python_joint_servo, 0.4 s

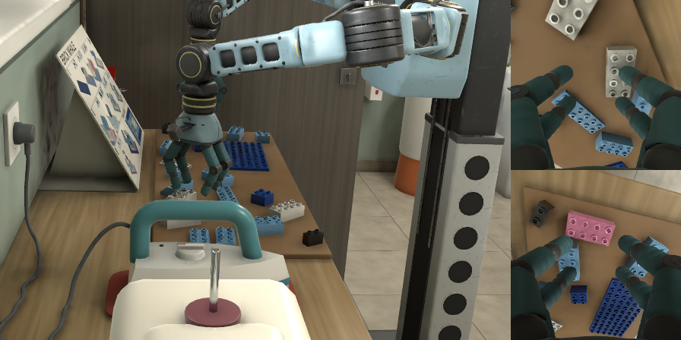R joints 108 44 -120 101 -80 71 38, 483 -199 88, 0 0 -100, -97 -23 0, 43, tips 19 -30 131, 19 30 131, -19 30 131, -19 -30 131. L joints 96 54 -110 90 -86 75 1, 513 297 60, 0 0 -100, 83 -55 0, 44, tips 19 30 131, 19 -30 131, -19 -30 131, -19 30 131. Torso joints 661. Base. Camera 583 1559 506, -13 -94 -31, -99 12 6
right.servo_j([1.894, 0.765, -2.098, 1.758, -1.393, 1.239, 0.670])
right.gripper.move(0.043)
right.move_thumb(0.019, -0.030, 0.131)
right.move_index(0.019, 0.030, 0.131)
right.move_middle(-0.019, 0.030, 0.131)
right.move_ring(-0.019, -0.030, 0.131)
left.servo_j([1.675, 0.942, -1.916, 1.570, -1.509, 1.307, 0.026])
left.gripper.move(0.044)
left.move_thumb(0.019, 0.030, 0.131)
left.move_index(0.019, -0.030, 0.131)
left.move_middle(-0.019, -0.030, 0.131)
left.move_ring(-0.019, 0.030, 0.131)
torso.move(0.661)
base.move(0.000, 0.000, 0.000)

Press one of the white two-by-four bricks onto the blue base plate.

right.servo_j([1.936, 0.800, -2.116, 1.770, -1.372, 1.254, 0.638])
left.servo_j([1.685, 0.954, -1.907, 1.533, -1.494, 1.328, -0.140])
left.move_ring(-0.019, 0.030, 0.132)
